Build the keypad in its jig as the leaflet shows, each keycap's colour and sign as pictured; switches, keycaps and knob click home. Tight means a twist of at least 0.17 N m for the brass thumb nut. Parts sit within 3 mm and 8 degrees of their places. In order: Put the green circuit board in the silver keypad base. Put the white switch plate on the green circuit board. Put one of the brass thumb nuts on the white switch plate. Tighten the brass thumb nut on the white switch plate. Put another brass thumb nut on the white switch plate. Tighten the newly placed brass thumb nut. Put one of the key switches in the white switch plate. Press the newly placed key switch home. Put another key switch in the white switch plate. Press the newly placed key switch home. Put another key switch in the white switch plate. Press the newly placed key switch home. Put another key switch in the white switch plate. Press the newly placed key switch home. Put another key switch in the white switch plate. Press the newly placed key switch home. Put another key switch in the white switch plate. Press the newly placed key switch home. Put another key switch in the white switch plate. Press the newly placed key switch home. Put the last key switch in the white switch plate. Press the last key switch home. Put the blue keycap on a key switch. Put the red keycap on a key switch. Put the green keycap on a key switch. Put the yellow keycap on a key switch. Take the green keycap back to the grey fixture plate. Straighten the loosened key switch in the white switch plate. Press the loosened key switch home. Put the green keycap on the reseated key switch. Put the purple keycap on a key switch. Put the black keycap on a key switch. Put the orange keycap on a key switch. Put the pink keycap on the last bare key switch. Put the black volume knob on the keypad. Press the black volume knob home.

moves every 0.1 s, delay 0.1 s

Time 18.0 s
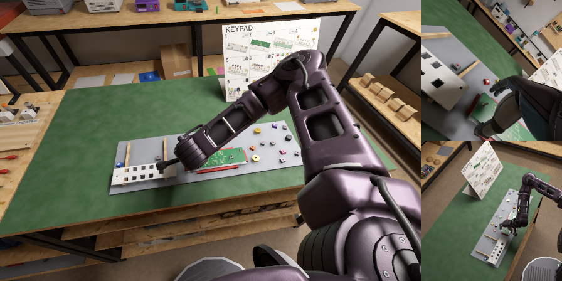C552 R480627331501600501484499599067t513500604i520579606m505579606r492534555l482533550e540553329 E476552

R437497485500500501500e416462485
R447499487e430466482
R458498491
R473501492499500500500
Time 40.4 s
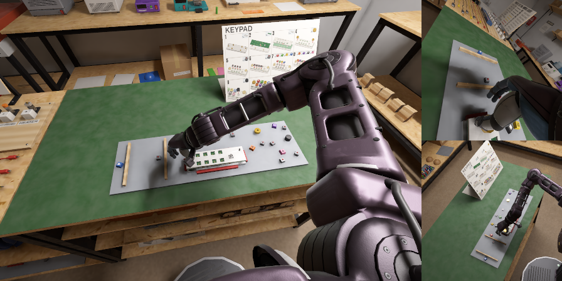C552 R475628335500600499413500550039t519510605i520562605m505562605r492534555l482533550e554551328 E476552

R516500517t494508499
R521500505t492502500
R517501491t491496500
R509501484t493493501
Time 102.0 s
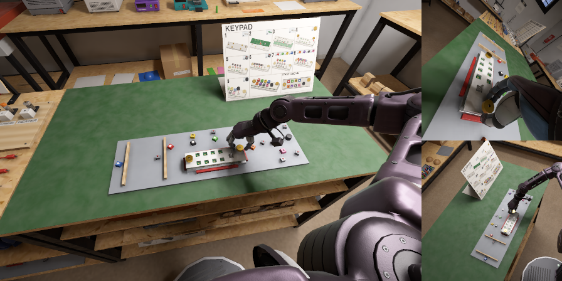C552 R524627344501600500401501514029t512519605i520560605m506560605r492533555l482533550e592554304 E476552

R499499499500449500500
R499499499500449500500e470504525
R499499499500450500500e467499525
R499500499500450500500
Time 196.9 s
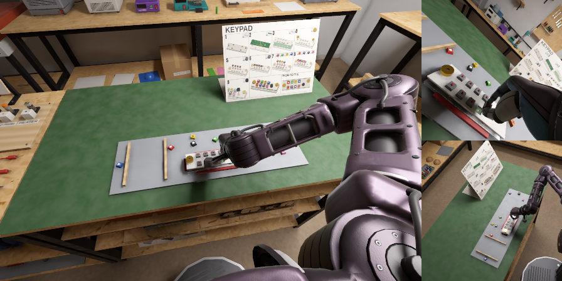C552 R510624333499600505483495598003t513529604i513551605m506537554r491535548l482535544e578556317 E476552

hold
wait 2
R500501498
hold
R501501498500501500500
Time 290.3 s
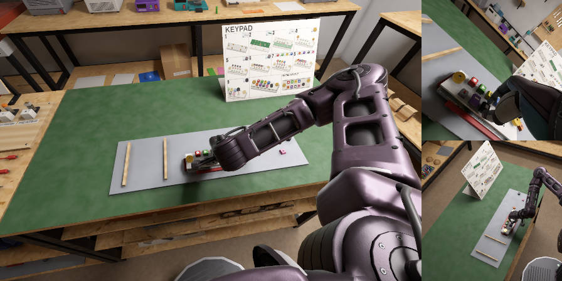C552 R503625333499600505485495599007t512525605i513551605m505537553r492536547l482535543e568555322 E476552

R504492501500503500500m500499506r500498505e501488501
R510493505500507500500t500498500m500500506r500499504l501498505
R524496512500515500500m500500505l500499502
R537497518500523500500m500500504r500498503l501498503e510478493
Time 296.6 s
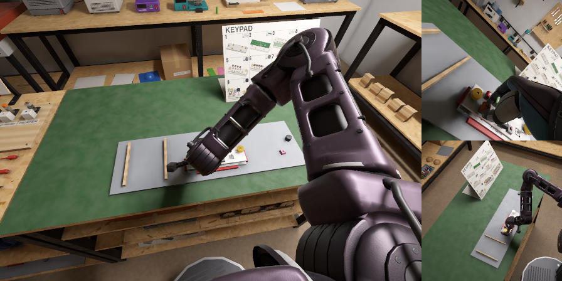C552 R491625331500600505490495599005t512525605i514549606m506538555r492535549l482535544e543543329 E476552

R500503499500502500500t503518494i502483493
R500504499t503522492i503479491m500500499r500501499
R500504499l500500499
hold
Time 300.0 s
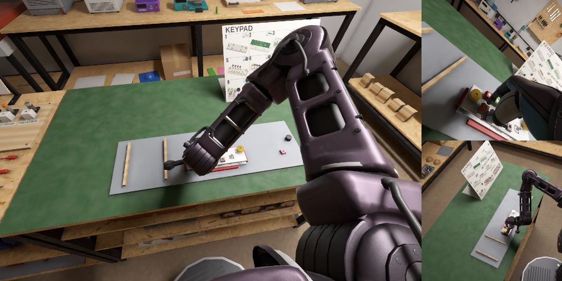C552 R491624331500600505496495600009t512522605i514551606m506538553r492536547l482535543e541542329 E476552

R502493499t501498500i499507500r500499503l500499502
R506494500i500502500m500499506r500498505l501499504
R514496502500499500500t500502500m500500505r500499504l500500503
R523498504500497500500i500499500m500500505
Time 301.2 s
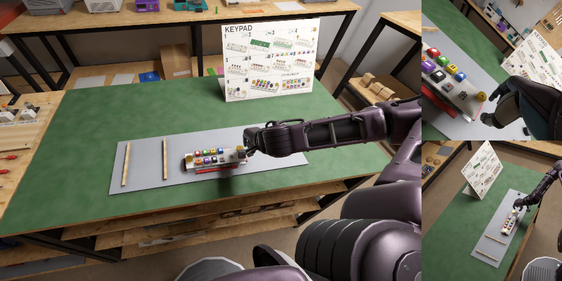C552 R533623340499600504481496598015t513520604i513559605m506536562r492534555l482533550e594551301 E476552

R561505512501493499500e528510444
R554506511501494499500e516499462
R542506509501495499500
R531506507
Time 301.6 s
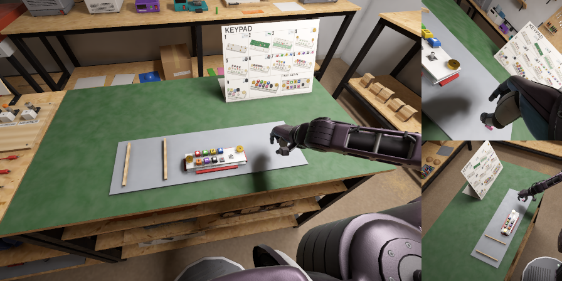C552 R556626345498600505472495596015t513520604i513559605m506536562r492534555l482533550e607556278 E476552

R519508504500498500500
R511509502
R504507501
hold
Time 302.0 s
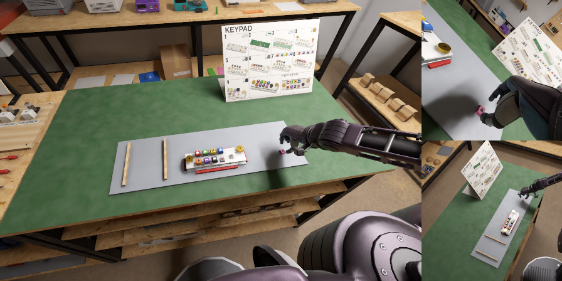C552 R564629346498600505469495595015t513520604i513559605m506536562r492534555l482533550e609555275 E476552

hold
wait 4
R498499501
hold
hold
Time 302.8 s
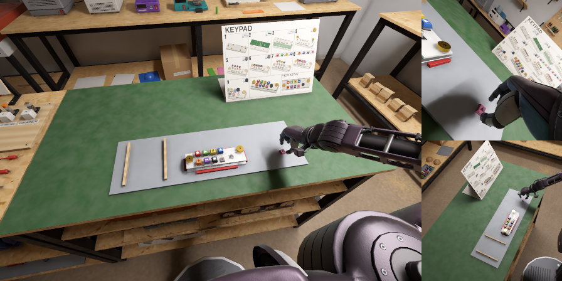C552 R564629346498600505470495595015t513520604i513559605m506536562r492534555l482533550e608555275 E476552

hold
R499506499
R499512499
R499514499
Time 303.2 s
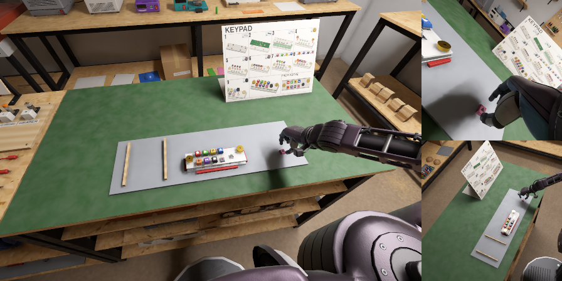C552 R564630346498600505470495595015t513520604i513559605m506536562r492534555l482533550e608555276 E476552

R499512499500499500500
R499507499
hold
hold
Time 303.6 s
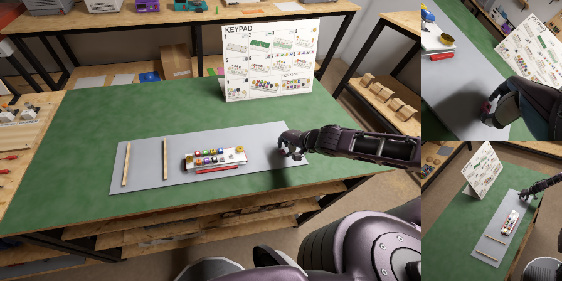C552 R564634346498600505469495595016t512520604i513559605m506536562r492534555l482533550e608556278 E476552

hold
Rt500504500i500495500
hold
Ri500495500
Rt500505500i500494500
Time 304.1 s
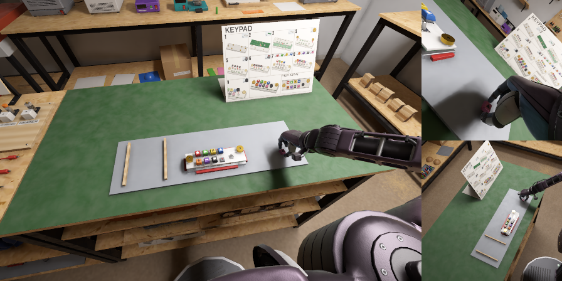C552 R564634346498600505469495595012t512521605i513555606m506536562r492534555l482533550e608556278 E476552

R499501501t500505500i500495500
Rt500506500i500494500
Rt501507500i501494500
Rt501508500i501494500
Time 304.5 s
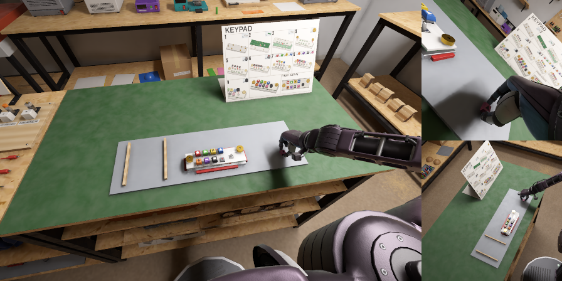C552 R564634346498600504469495595009t512522605i513549606m506536562r492534555l482533550e608556278 E476552

Rt501506499i501497499
Rt501510497i501493497m500500499r500500499l500500499
Rt501512496i501492496m500500497r500500497l500500498
Rt501514496i501491497
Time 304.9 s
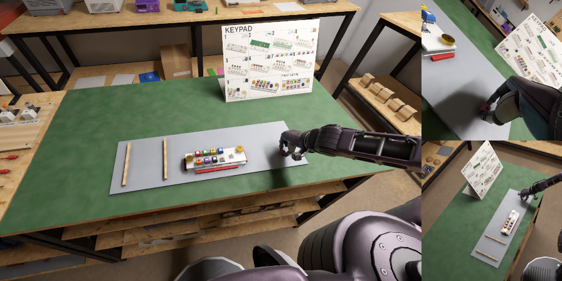C552 R564634346498600504469495595007t512522605i514547606m506536562r492534555l482533549e608556278 E476552

R499499501m500500497l501500498
R498493501501498500500m500500497r500500498l501500498
R496488501501495500500t502512497r500500498
R493487499500490500500
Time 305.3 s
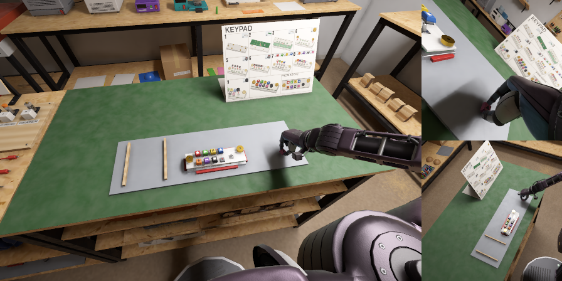C552 R563633346498600505467495594005t512524605i513548606m506537558r492534552l483533547e608555277 E476552

R489488497500485500500t502511498i502489497m500500497r500500498l500500498
R485490496500479499500
R482492496500473500500
R479493496500468500500
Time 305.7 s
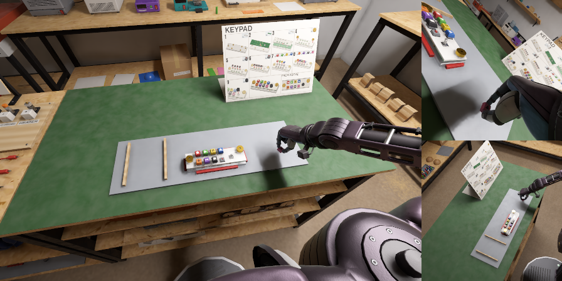C552 R559628345498600504447495585005t512524605i514548607m506537555r492534550l482533545e608554277 E476552

R476494495500464500500m500501499r499501499l500501499
R471494494500458500500
R468494493500453501500
R464493493500448501500
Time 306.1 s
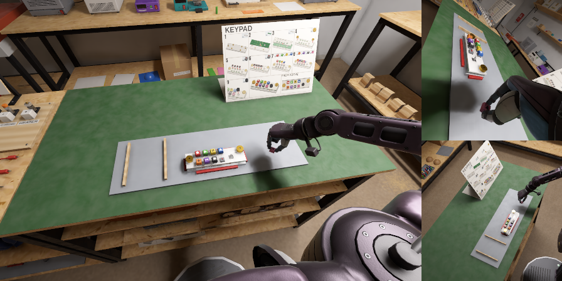C552 R550626343496600502412496548006t512524605i514548607m506538554r491534549l482534544e606553282 E476552

R463494492500444501500
R462495492500442500500
R461495491500441500500e463504549
R461496491500443500500e456501550
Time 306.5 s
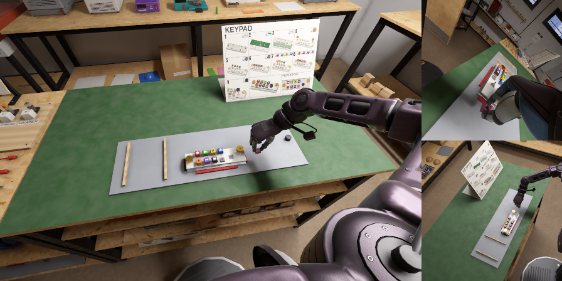C552 R536624340495600499403495475006t512524605i514548607m506538554r491534549l482534544e597556297 E476552

R463496492500444500500e452501546
R465497492500446500500e447500543
R467498492500450500500e445492538
R470499492500455500500e444481533
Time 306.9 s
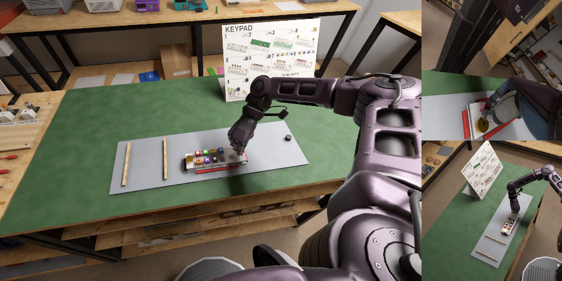C552 R522623336496600496447494416006t512524605i514548607m506538554r491534549l482534544e579557315 E476552

R473499493500460499500
R478498495500467499500e447472519
R483500495501473500500e454475513
R487501496501479500500e466483507
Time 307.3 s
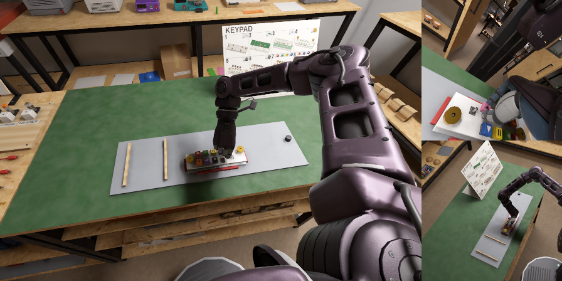C552 R513623334499600494496494400006t512524605i514548607m506538554r491534549l482534544e558548326 E476552

R490502496500484500500e476493504
R494503497500490500500e484498503
R496503498500495500500
hold
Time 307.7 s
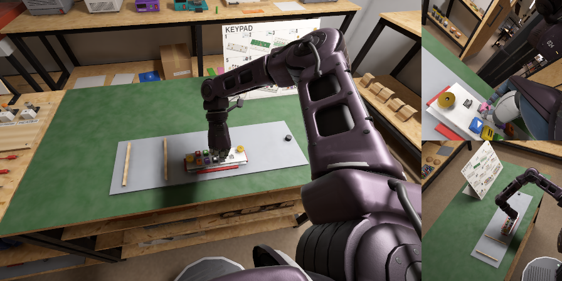C552 R509624333500600495515495401006t512524605i514548607m506538554r491534549l482534544e547543328 E476552

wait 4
R500500498
hold
hold
R500499498
hold
hold
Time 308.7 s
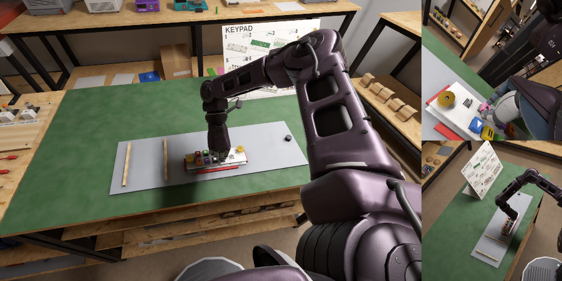C552 R509624333500600494516494401006t512524605i514548607m506538554r491534549l482534544e546544328 E476552

R500500498500502500500t503510497i501489496r500501499l500501500
R500501497500504500500
R500501496500504500500
hold
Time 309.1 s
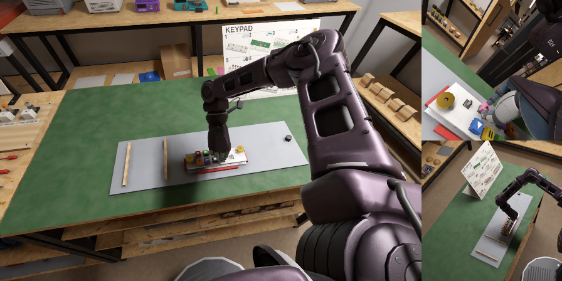C552 R509624333500600494513494401006t513524605i513547606m506538554r491535548l482535544e547544328 E476552

R500501498
R500502499t500512497
R500502499
R499502499
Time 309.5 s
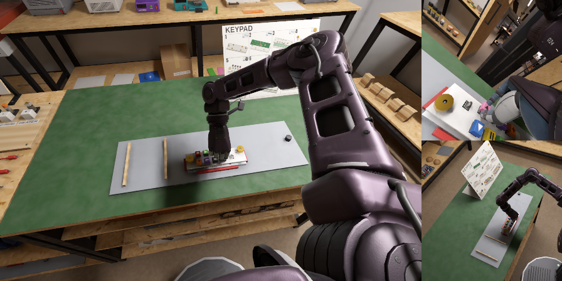C552 R509625332500600494512494401006t514524605i513547606m506538554r491535548l482535544e548544328 E476552

hold
hold
hold
R500501499t501516496i503484494
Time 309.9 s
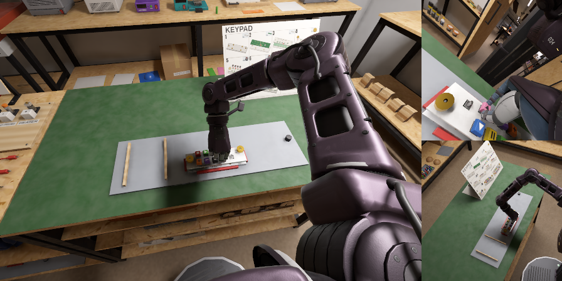C552 R509626332500600494512494401006t513524605i513547606m506538554r491535548l482535544e547545328 E476552

R499502499500499500500t502523493i504478490
R499503498t502523492r500501499l500500499
R499504498i503478489m500500499
R499505499
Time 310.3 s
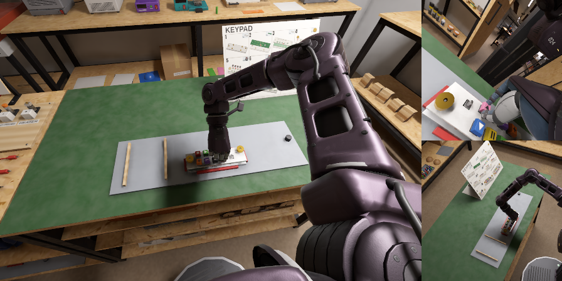C552 R509626332500600494512494401005t513524605i514547606m506538554r491535548l482535544e547545328 E476552

hold
hold
R499505499
R499507499
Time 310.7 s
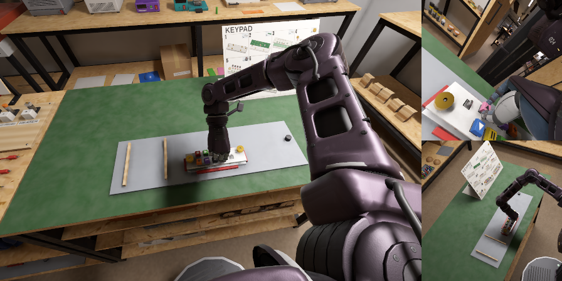C552 R509626333500600494512495401006t513524605i514547606m506538553r491536547l481535543e547545329 E476552

R499509499
R499509499
R498509499t502524492i503480491
R499507499
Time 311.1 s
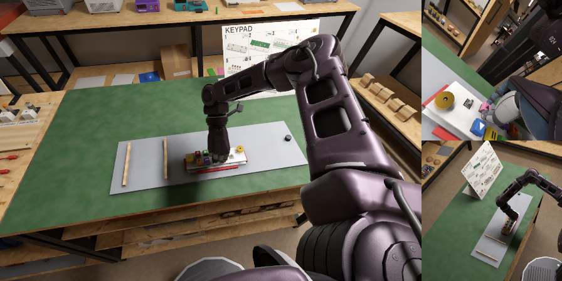C552 R509627333500600495512495401006t512523605i515546606m506538553r491536547l481535543e547546329 E476552

R500503500
R500499499
R500497499
R500495499e498494500
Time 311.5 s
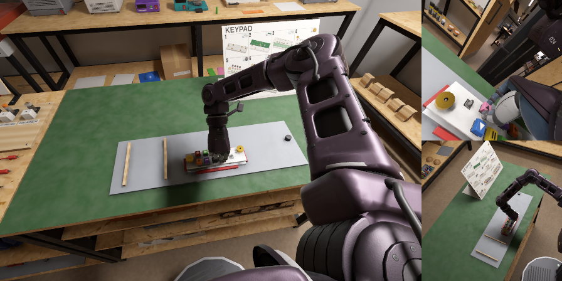C552 R509626332500600495513495401006t512524605i513547606m506538553r491536547l481535543e547545329 E476552

Re498495500
hold
hold
R499499498t502517495i503483493
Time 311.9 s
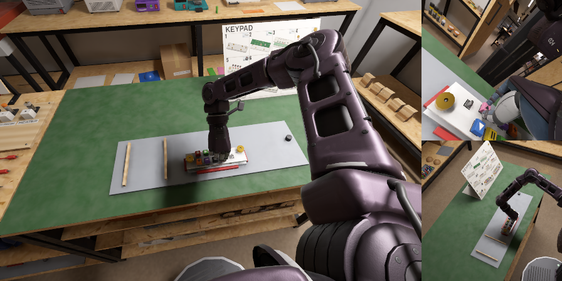C552 R509625332500600494513494401005t512525605i513547606m506538553r491536547l481535543e547544328 E476552

Rt501506499i501494498
R499497498t500499500i499501500
R500495499t500497500i499503500
R500492499t500496499i499505499
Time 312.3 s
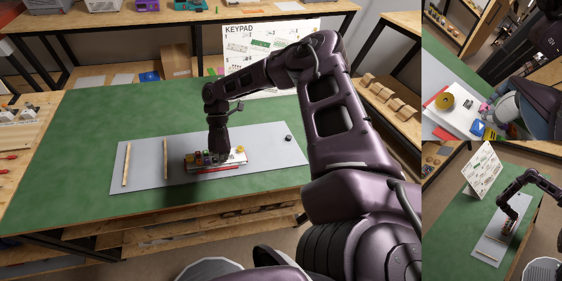C552 R509625332500600494513494401007t512523605i514548606m506538553r491536547l481535543e547544328 E476552

R500491499t500490499i499515499m500500502r500500501l501498502
R503492500501502500500t501495499i499512499m500499506r500498505l501498503
R507494502500506500500i499508500m500499504r500499504l500499505
R516496506500513499500t501502500m499500505l500500503
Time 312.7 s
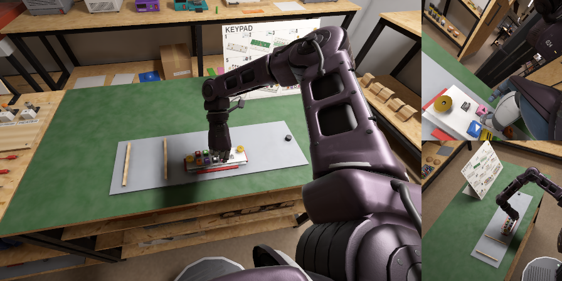C552 R510622332500600495512495401020t512516604i513559605m506537555r492535549l482533545e548542328 E476552

R526498511500521500500m499500505r500500502l500500502
R539500517500531500500l500500501e548511486
R549501521500540500500m500500502r500500502l500500501e558516479
R559503525500548499500m500500501l500500501e562521472
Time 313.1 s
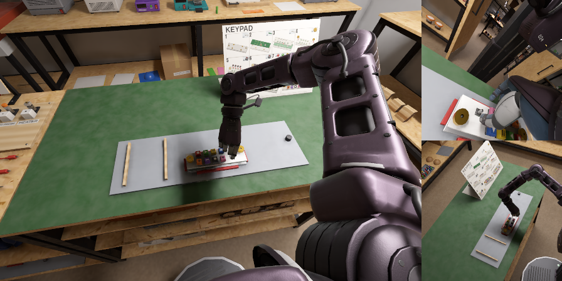C552 R519621337498600495485495401019t513518604i512561605m505536561r492535552l482533548e560544325 E476552

R563504527500552499500r500500502l501500501
R566505528500554499500l501500501
R566505528501554500500
R562505526501551500500r500499501l500500501e533515470
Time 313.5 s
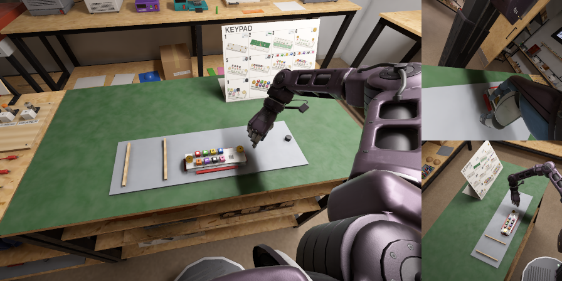C552 R543623348496600496426494433019t513518604i512561605m505536562r492535554l482533549e582551313 E476552

R556506523500546500500
R544507519500537499500
R534507515501529499500
R521508510501519499500
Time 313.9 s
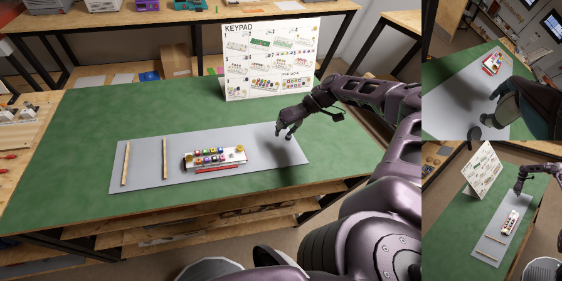C552 R565624358494600499401494490019t513518604i512561605m505536562r492534555l482533550e592554304 E476552

R512509505501511499500
R504506502
hold
R499500499500500500500
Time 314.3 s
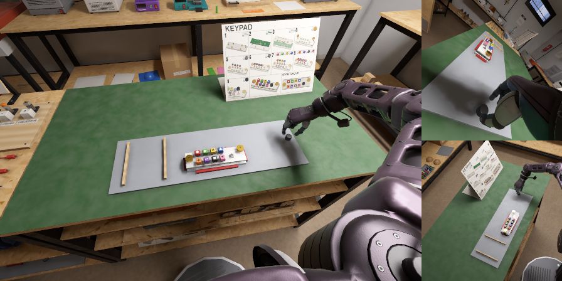C552 R572628361495600501401495509019t513518604i512561605m505536562r492534555l482533550e593556302 E476552

hold
hold
R498505500
R497510500
R497512500
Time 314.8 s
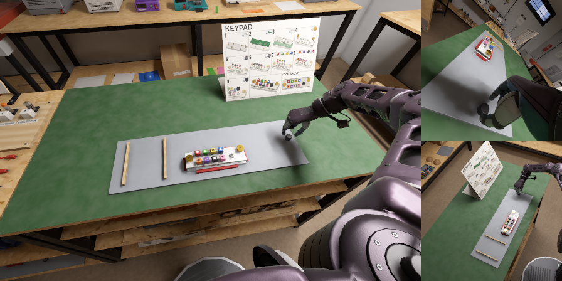C552 R572629361495600500401495509019t513518604i512561605m505536562r492534555l482533550e593556303 E476552

R499509499
R499505499
hold
hold
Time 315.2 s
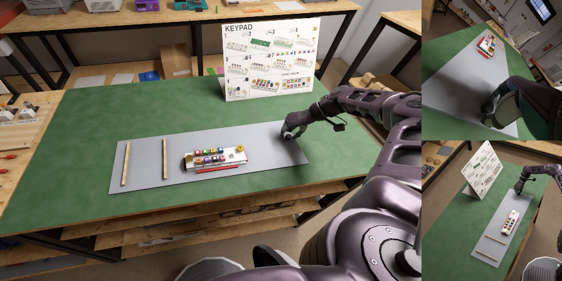C552 R572633361495600500401495509019t513518604i512561605m505536562r492534555l482533550e591558304 E476552

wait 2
Rt500505500i500494500
hold
Rt500505500i500494500
Rt500504500i501494500
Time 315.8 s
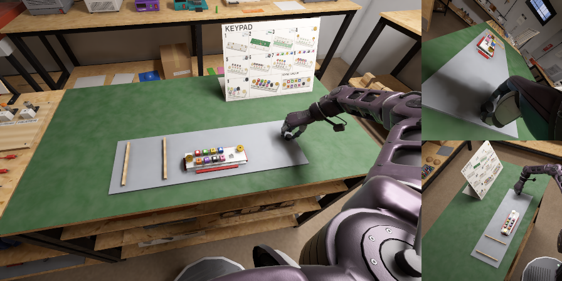C552 R572633361495600500401495509012t513522604i513557606m505536562r492534555l482533550e591558304 E476552

Rt500504500i501494500
Rt499500500i500497500
Rt500504499i500495498m500500499r500500499l500500499
Rt500506498i500494498m500500497r500500497l500500498
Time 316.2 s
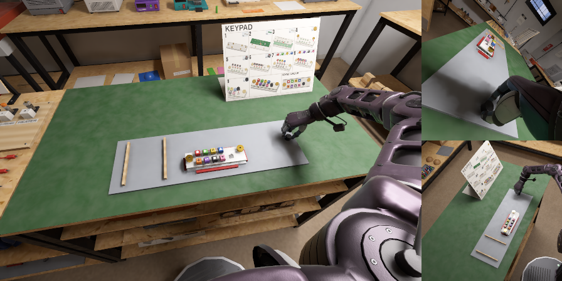C552 R572633361495600500401495509010t513522605i513554606m505536562r492534555l482533550e591558304 E476552

R499498499t501509498i501493498l501500498
R495491497500501500500m500500497l501500498e506500494
R490484495500502500500m500500497r500500498l501500498e511497487
R480482490500506500500t501507498i501493498r500500498
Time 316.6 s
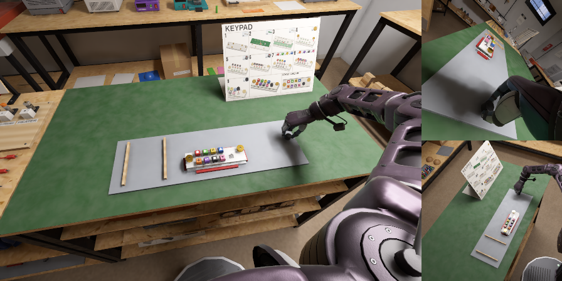C552 R571631361495600500401495510008t513524604i513553606m505537559r492534553l482533548e592558303 E476552

R469484485500510500500m500500498l500500498
R455487479500514500500
R446488476500517500500
R440490474500518500500t500507499m500501499r500501499l500501499
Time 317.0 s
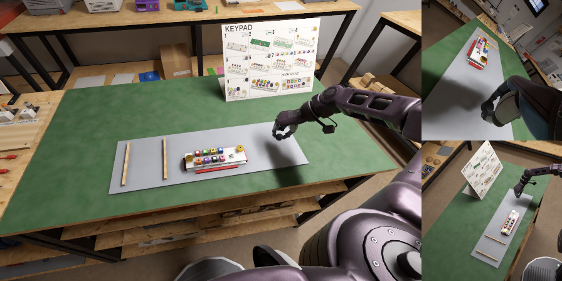C552 R558626355496600501403496524008t513524604i513553605m505537557r492534551l482533546e599555295 E476552

R440491473500519501500
R442493474500518501500
R445494475500517501500
R449495477500516501500
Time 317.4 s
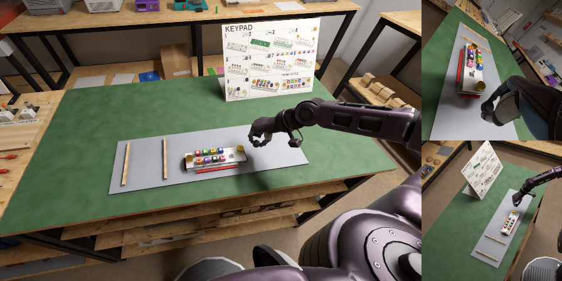C552 R535622345496600502412496547009t513524605i513553605m505538556r492534550l482534545e602554291 E476552

R454496480500514501500
R463497484500512501500
R475500490500508501500
R485501494500505501500e494499510
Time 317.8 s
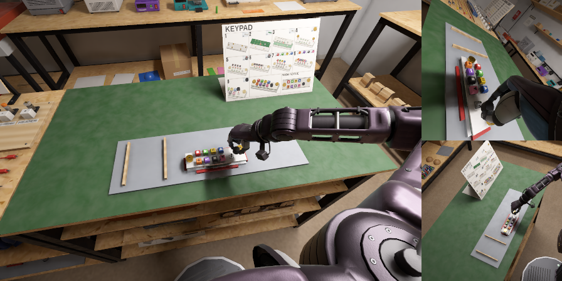C552 R519621337496600503421495562009t513524605i513553605m505538556r492534550l482534545e598555297 E476552

hold
hold
hold
R499500500
hold
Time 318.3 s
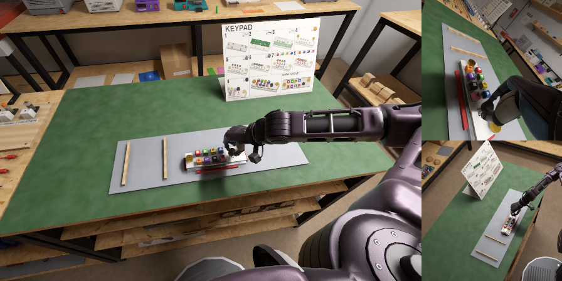C552 R516621337495600503423494564009t513524605i513553605m505538556r492534550l482534545e596555300 E476552

hold
R500502500
R500503500
R500503500
R500501500500501499500
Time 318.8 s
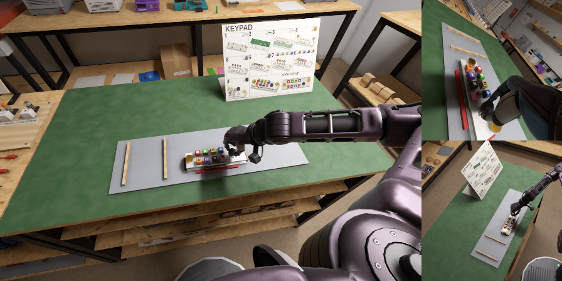C552 R517622337495600503423494564009t513524605i513553605m505538556r492534550l482534545e596555300 E476552

R499501500
R499503499
R499507499
R499508499
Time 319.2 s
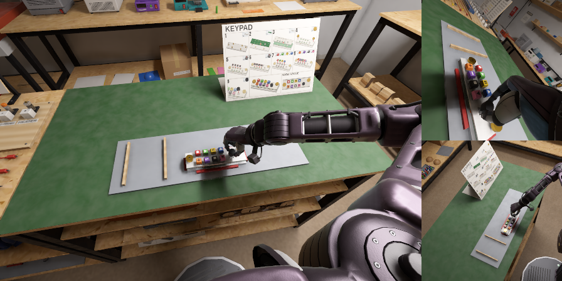C552 R517623337496600503424495565009t513524605i513553605m505538556r492534550l482534545e595555300 E476552

R499506499
hold
hold
Ri501494499
